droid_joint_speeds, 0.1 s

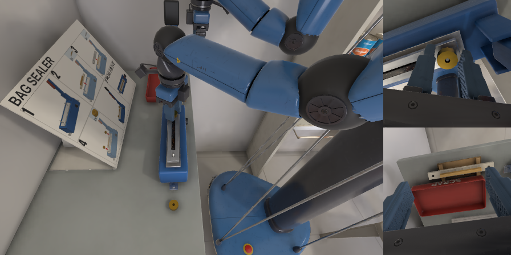R joints 37 -3 118 0 -115 -37, 339 -409 200, 1 0 -100, 0 100 0, 94. L joints -46 26 63 2 -86 -164, 431 -161 103, 0 -5 -100, -51 -86 5, 32. Torso joints 820. Base. Camera 423 260 518, -8 -65 -76, -100 7 5

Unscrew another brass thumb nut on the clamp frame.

[0.00, 0.00, 0.00, 0.00, 0.00, 0.00, 0.00, 0.00, 0.00, 0.00, 0.00, 0.00, 0.00, 1.00, 0.000, 0.000, 0.000, 0.00]
